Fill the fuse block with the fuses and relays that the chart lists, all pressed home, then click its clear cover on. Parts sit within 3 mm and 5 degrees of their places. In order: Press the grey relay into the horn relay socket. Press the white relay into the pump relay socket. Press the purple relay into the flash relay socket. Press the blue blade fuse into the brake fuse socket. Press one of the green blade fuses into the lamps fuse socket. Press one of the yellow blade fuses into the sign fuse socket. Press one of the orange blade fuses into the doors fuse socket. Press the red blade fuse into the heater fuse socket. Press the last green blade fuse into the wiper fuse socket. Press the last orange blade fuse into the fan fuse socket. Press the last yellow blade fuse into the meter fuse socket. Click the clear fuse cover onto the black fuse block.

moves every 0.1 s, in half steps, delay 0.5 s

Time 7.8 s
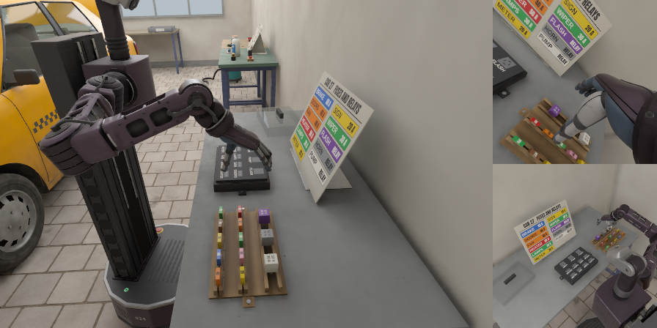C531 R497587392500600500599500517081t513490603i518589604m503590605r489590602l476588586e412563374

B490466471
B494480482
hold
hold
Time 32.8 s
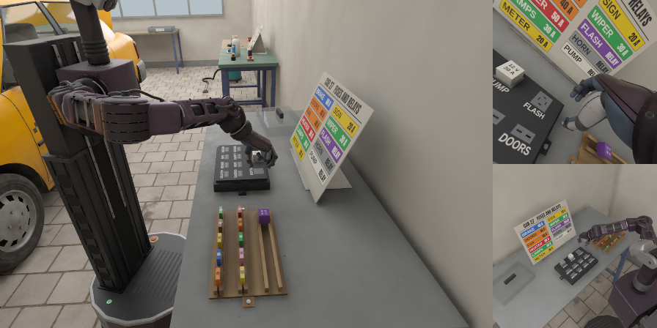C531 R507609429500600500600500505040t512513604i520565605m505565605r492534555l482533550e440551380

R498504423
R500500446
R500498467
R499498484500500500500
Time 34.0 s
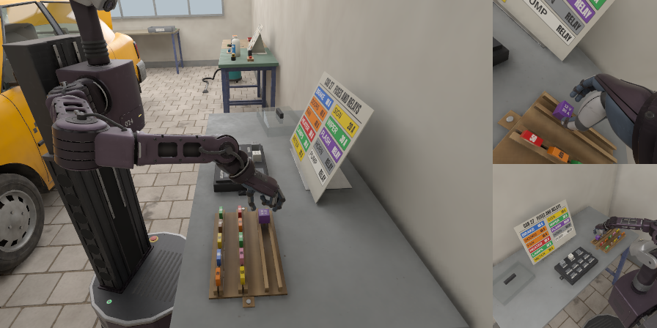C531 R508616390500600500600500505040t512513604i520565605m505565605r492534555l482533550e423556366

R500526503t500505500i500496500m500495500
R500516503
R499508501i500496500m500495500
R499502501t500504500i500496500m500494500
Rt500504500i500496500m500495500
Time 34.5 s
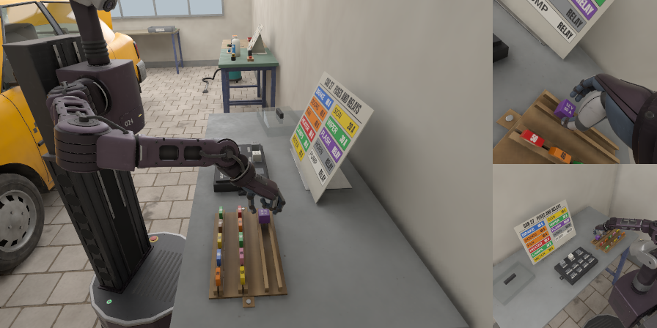C531 R508620390500600500600500505040t512513604i520565605m505565605r492534555l482533550e424558366

Rt500504500i500496500m500494500
Rt500499500i500496500m500499499
Ri500496500m500500499
Rt501504499i499500500m500497499
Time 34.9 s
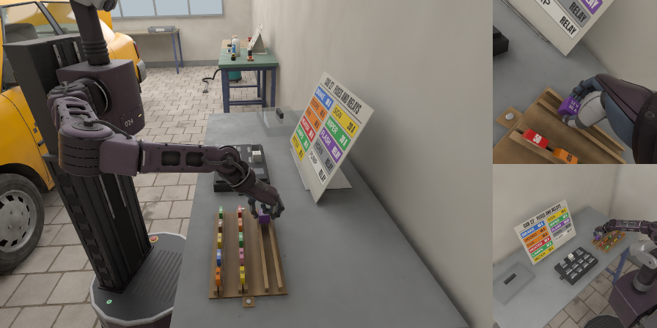C531 R508622390500600500600500505031t512517604i520561605m505560605r492534555l482533550e424559366

Rt501511498i499499500m500494499r500500499l500500499
R498492504t502516497i499496499m500492498r500500497l501500498
R498480504i499494498
R498464510t501514497i499493498m499492497l501500498e496480498
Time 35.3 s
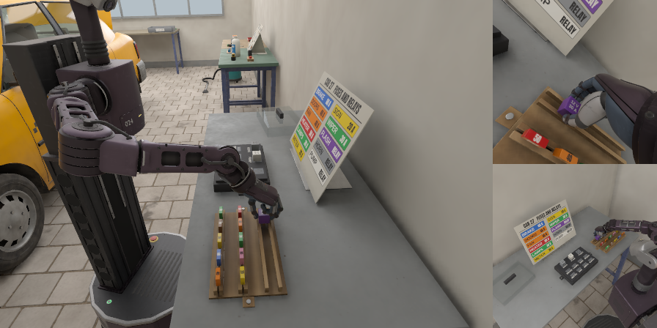C531 R508622390500600500600500505026t512518605i520557605m505557605r492534555l482533550e424560366

R498448521m499491497r500500498l500500498e497472500
R499438541r500500498l500500498e505464506
R500436562t500514497m500492497r500500498l500500498
R499448582
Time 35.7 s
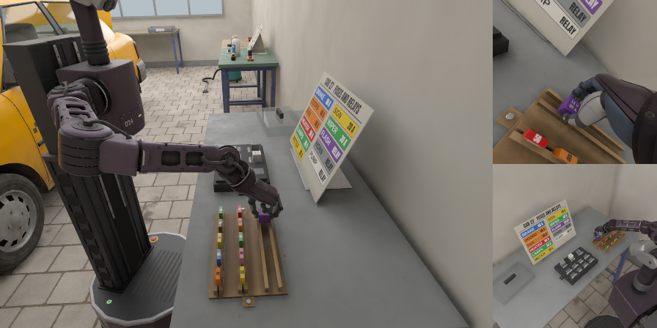C531 R509621390500600500600500505024t513520604i520557605m506556606r492534553l483533548e424559366

R498466599r500500498l500501498
R499482612
R499492615e550488541
R499496615i500495499r499501499l500501499e552490545
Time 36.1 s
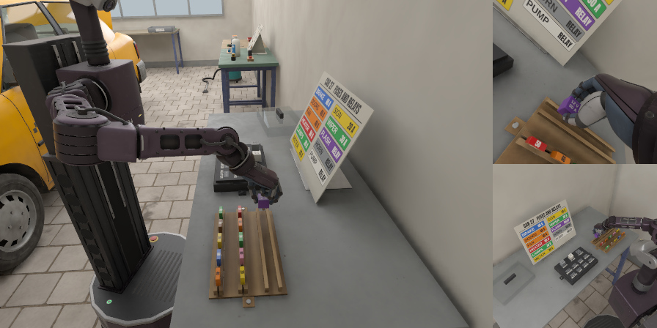C531 R508609397500600500600500505023t513520605i520557605m505555606r492534551l482533546e425552367

R497498610e551488551
R498502599
R497504581
R499514558t500514496r500501499l500501499
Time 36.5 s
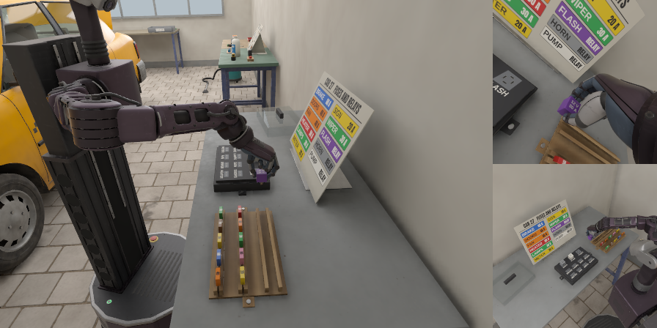C531 R508605418500600500600500505023t513520605i520556605m505556606r492534549l482534544e433549374

R498528537
R499534520
R497530508
R497522503
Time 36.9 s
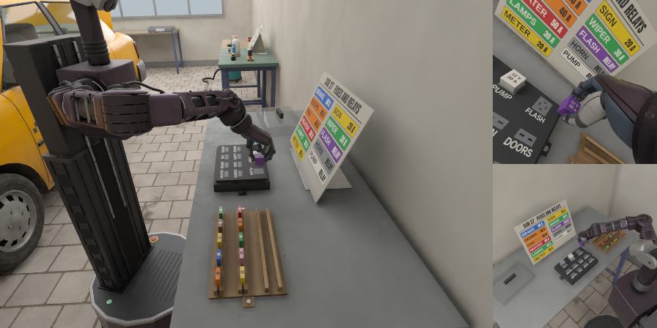C531 R507605438500600500600500505023t513520605i520556605m505556606r491534548l482535544e442548384

hold
R500502503
hold
hold
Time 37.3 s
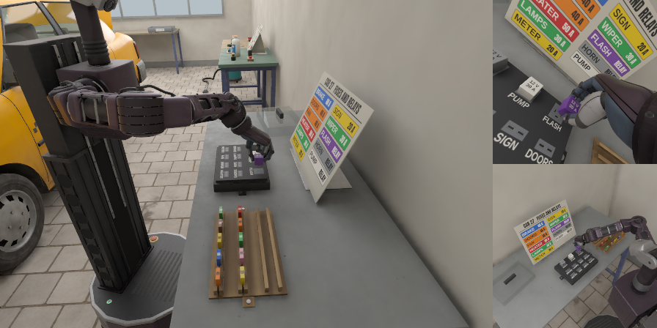C531 R507610442500600500600500505023t512520604i520556605m505556606r492535547l482536543e445551386

hold
R499504501
R497508500
R497514500
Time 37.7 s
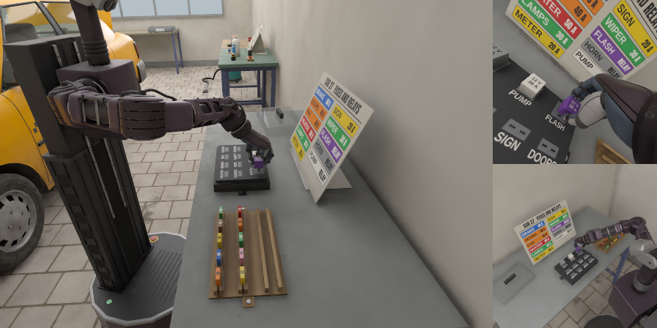C531 R507613442500600500600500505023t512520604i520556605m505556606r492535547l482536543e446553387

R499516501
hold
hold
hold
R497504503t501525492i499489497m499486494l500499501
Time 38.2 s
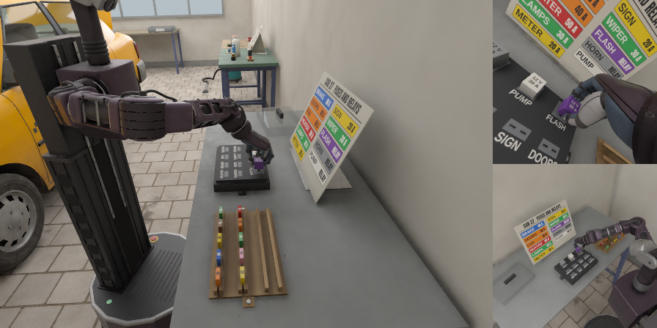C531 R507614442500600500600500505023t512520604i520556605m505556606r492535547l482536543e445554386

R497506503t504539482i497481493m499479489r500500501
R497510503t506544475i497478490m499475486r500501500
R499514501t507544474i497477490
R499520501i497478491l500500499
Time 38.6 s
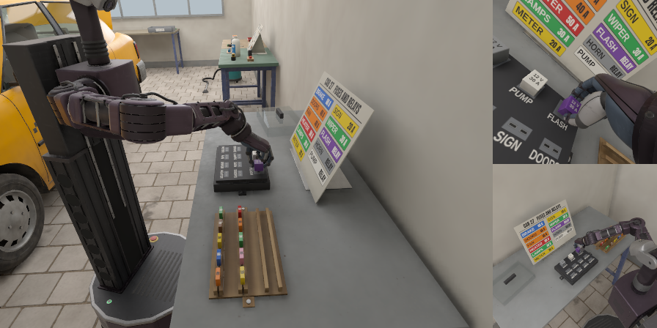C531 R507615442500600500600500505023t512520604i520556605m505556605r492535547l482536543e446554386

R499526501t507545474i494480492e503506503
R497534503t507545474
R499536501i498478491m500477489
R499536499
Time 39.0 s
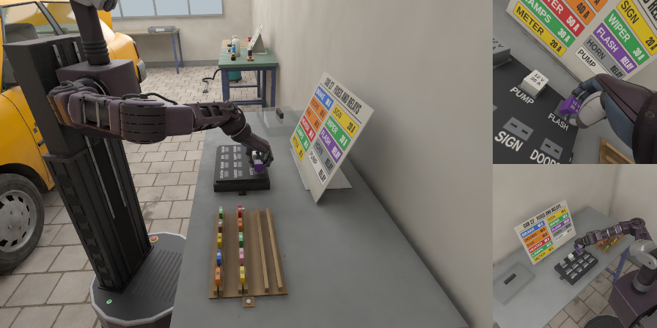C531 R507616442500600500600500505021t511521604i521555605m502555605r492536548l481535544e446555386

hold
hold
hold
R499510499t504525491i502487496m500487495
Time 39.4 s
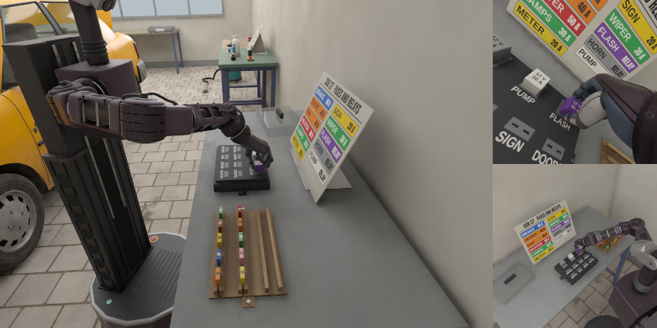C531 R507617443502600500600498505021t510521604i515555604m504555604r492536547l481535543e446555387

R499498499t499500500i499500500m500499500
R499494499t499498500i499502500m500501500
Rt499496500i498504500m500504500
Rt500494500i500507500m500506500r500500501l500500501
Rt501495500i501505500r500500503l501498502
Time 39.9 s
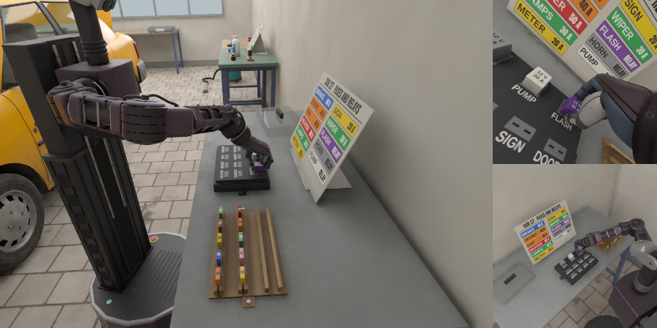C531 R507618443501600500600499505021t510522604i514555604m505555605r492536547l481535543e446555387

Rt502498500i503502500m501503500r500499504l501499504
R500498503i504501500r500497504
Rt501501500r500498504l500500502
R500492503t501501500i503501500r500499504l500500503
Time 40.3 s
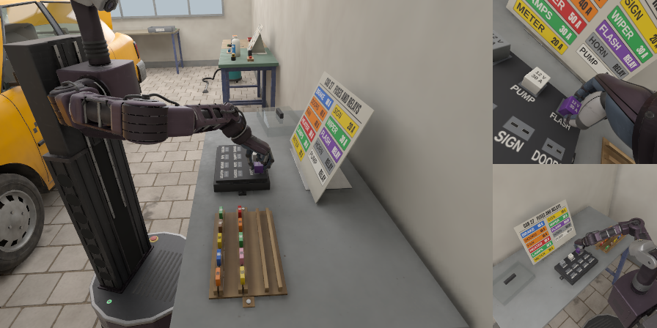C531 R507617442500600500600500505028t510518604i514559605m504559605r492536547l481535543e446555387

R498484504
R497474500
R495466494r500500501
R491466481t500505500i500496500m500495500l501499501
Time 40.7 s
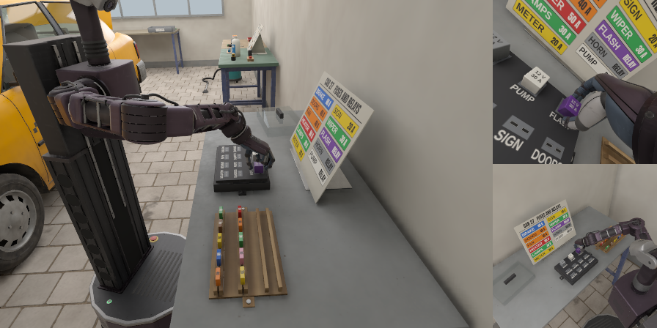C531 R507617442500600500600500505035t512514604i517562605m505563605r492535551l482533546e446555387

R486474464
R482484444m500495500e461488457
R475494428t500504500i500497500m500497500e450494448
R470498414i500497500m500498500e438494443
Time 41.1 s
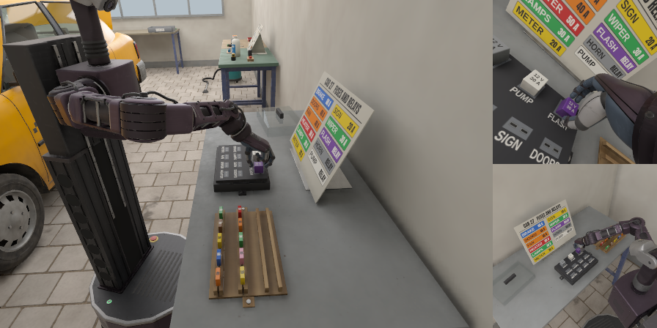C531 R507614442500600500600500505035t512515604i519563605m505563605r492534555l482533549e445553386

R466500406t500501500i500499500m501500500
R467498401t501510497i500496499m500494498r500500499l500501499
R467498401t500501500i500499500m500499500r499500500l500501500
R467500401t501514496i500494499m499493498r500500499l500500499
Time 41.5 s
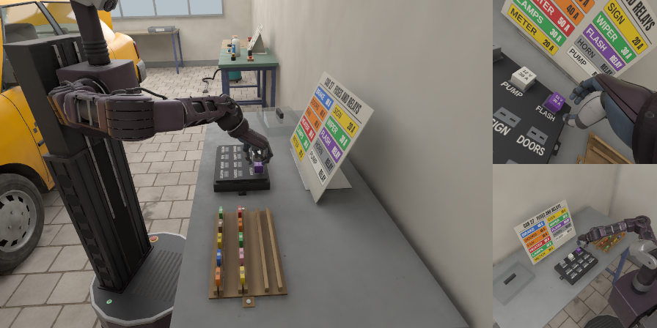C531 R504609433500600500600500505026t513520604i519559605m505558605r492534556l482532550e438550378

R467500401t499496502i500500501m500502501r500500501l500500501e424504461
R467504401t501509497i500496499m500496498r500500499l500500499e428502468
R467510401t499492502i500503501m500504501r500500501l500500501
R467522401m500503501
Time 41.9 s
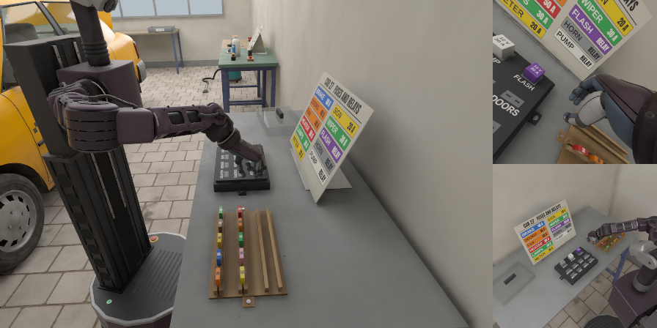C531 R498609413500600500600500505017t513526603i520556604m505554604r492534555l482533549e423551366

R468532402
R468534405t500497501
R468528408
R473516419r500500499
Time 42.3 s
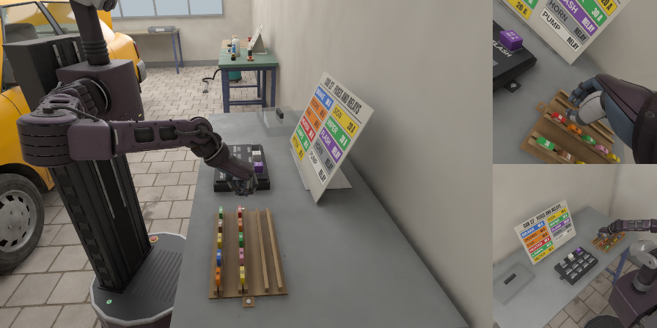C531 R492610392500600500600500505009t513530603i520553604m505552604r491534555l482533549e409552359

R478508434
R485500454
R490498471
R495498486
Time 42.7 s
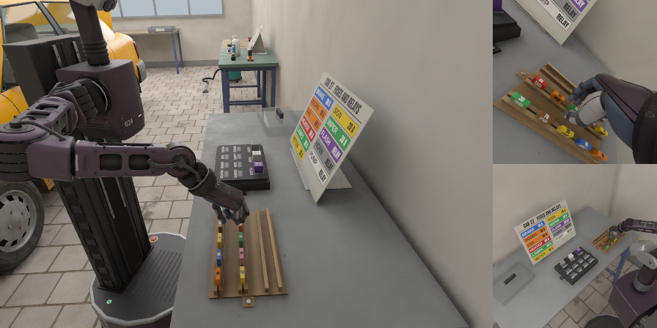C531 R486616372500600500600500505020t512523604i520556605m505555605r492534556l482533550e398557356

R497500494
hold
hold
hold
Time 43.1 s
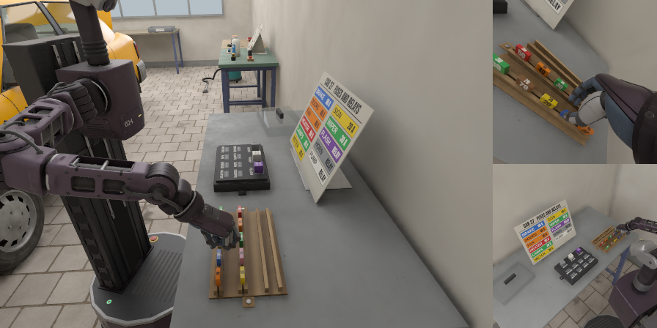C531 R482617359500600500600500505020t512523605i520556605m505555605r492534555l482533550e394558355

R499508501
R499516499
R499524499e507502502
R500522503t500505500i500495500m500495500e507496502
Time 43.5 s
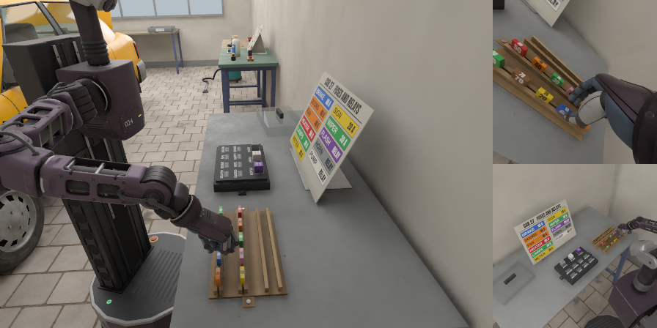C531 R482617357500600500600500505020t512523605i520556605m505555605r492534555l482533550e394558355

R501514504e503500500
R500506503t500505500i500495500m500495500
Rt500505500i500495500m500495500
Rt500505500i500495500m500495500
Rt500505500i500495500m500495500
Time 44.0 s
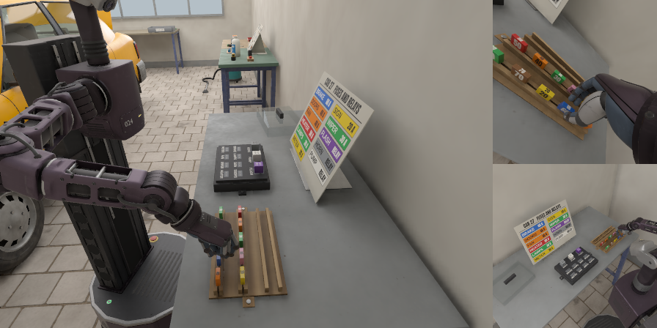C531 R482621357500600500600500505020t512523605i520556605m505555605r492534555l482533550e395559355

Rt500503499i500499499m500499499
R500500503t501508497i499497498m500497498r500500499l500500499
Rt501513495i499495498m500495497r500500497l501500498
Rt501514495i499494498m500494497
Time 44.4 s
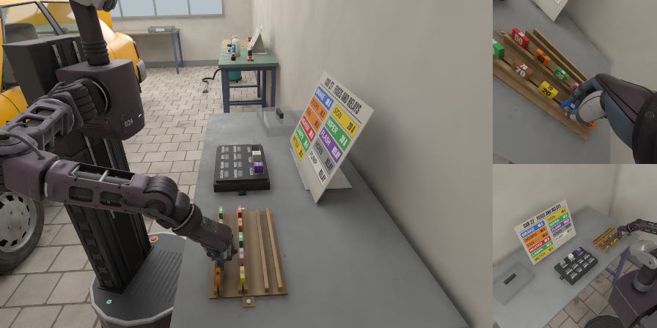C531 R482623357500600500600500505009t513529605i520550605m505550605r492534555l482533550e395559355

R500492503i499493498m499493497l501500498
R498480504r500500498l501500498
R499462511r500500498
R502446523r500500498l500500498
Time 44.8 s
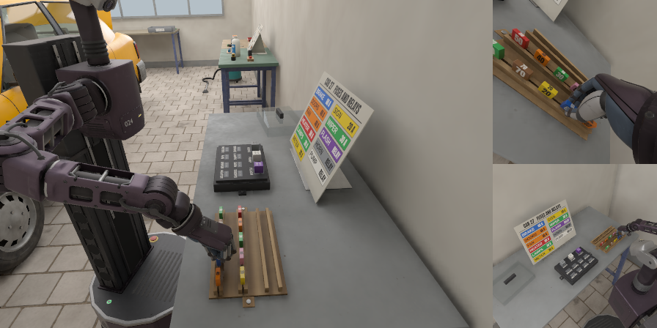C531 R482623357500600500600500505005t513530605i520548605m505548605r492534555l482533550e395559355

R504438543
R504438564m500494497r500500498l500500498
R507448585
R509464602e524476505
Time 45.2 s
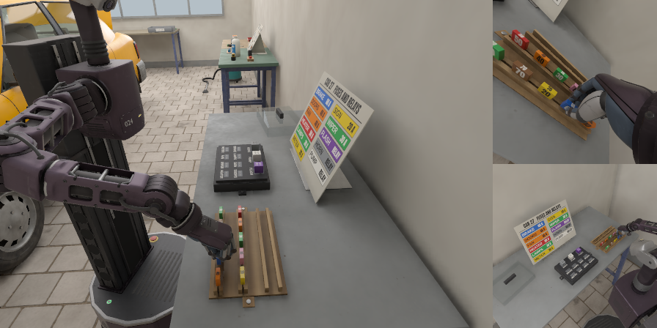C531 R482620357500600500600500505004t513531604i520548605m505548605r492534552l483533547e394558355

R511482611r500501498l500501499e536480507
R511492617e543482509
R510498618
R510500618
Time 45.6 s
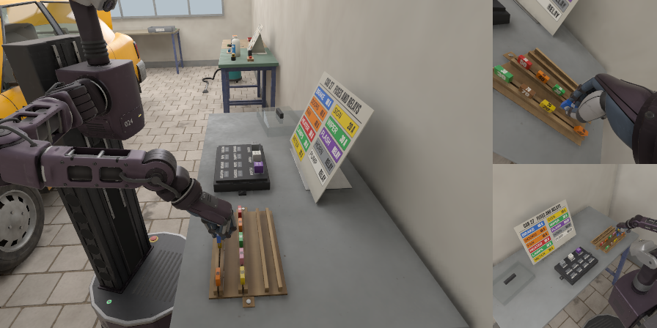C531 R482608367500600500600500505004t513531604i520548605m505548605r492533550l482533545e394555355

R510500618
R510500618
R510500618r500501499l500501499e582488537
R511500617e585484547
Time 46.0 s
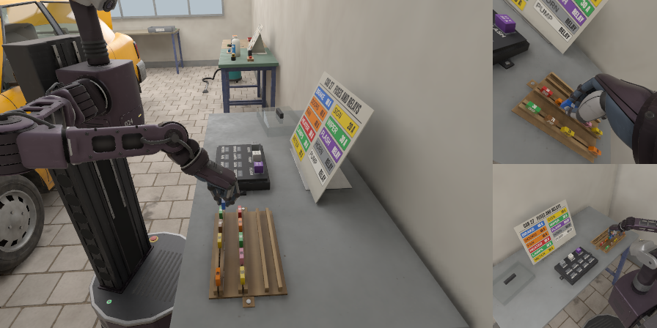C531 R484605386500600500600500505004t513531604i520548605m505548605r492534548l482534544e400552356

R510498615e586484557
R508498617
R508498617r499501500
R508500617501500499500e580490579
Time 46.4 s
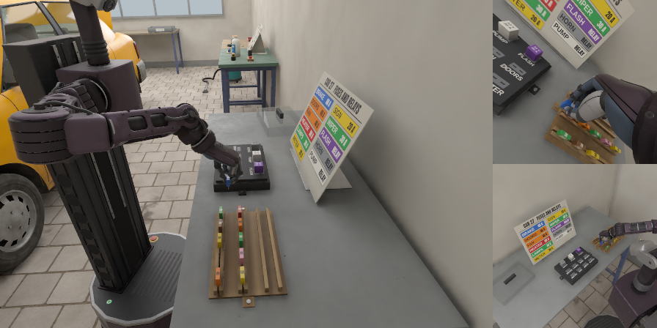C531 R485605410500600500600500505004t513531604i520548605m505548605r492534548l482534544e414550361

R510500618e576472596
R510498618e567458607
R510498615e557462608
R507498609e547480603
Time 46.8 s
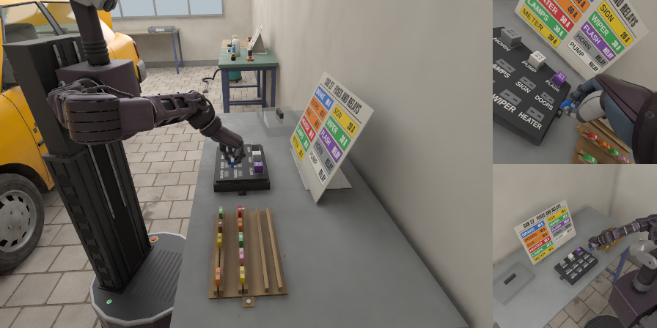C531 R487605433500600500600500505004t513531604i520548605m505548605r492535547l482535543e432547373

R506500599e538496590
R506504581e529506576
R504514558
R501528537
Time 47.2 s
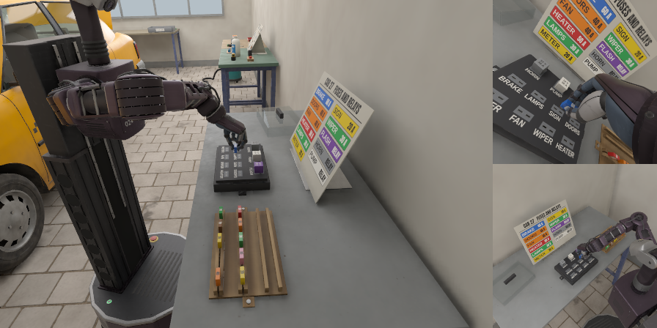C531 R489605459500600500600500505004t513531604i520548605m505548605r491536547l482535543e450540398

R499534520
R500532508
R500522503
R500512500
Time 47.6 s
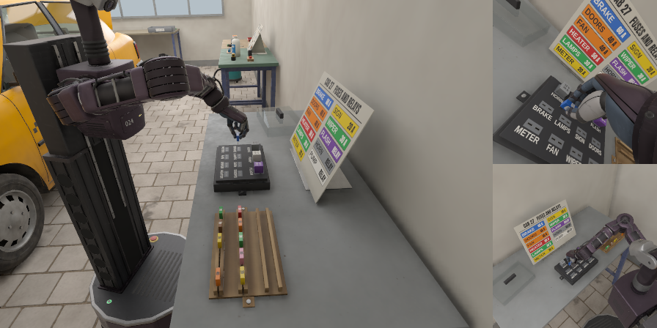C531 R490606478500600500600500505004t513531604i520548605m505548605r491536547l482535543e456540414

hold
hold
hold
R497504500
